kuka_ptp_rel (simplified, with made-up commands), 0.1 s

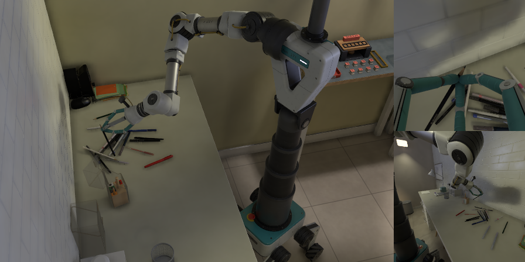R joints 22 70 -63 111 -3 -75 -122, 541 -532 190, 57 -57 -59, -82 -32 -48, 0, tips 0 -8 199, 4 4 199, -5 4 199. Torso joints 495. Base. Camera 1093 723 1554, -44 -53 -72, -77 64 0

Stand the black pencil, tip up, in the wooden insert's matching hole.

PTP_REL {A1 -0.24, A2 0.10, A3 -1.28, A4 0.47, A5 -5.24, A6 0.90, A7 -1.70}
GRIP(0.0)
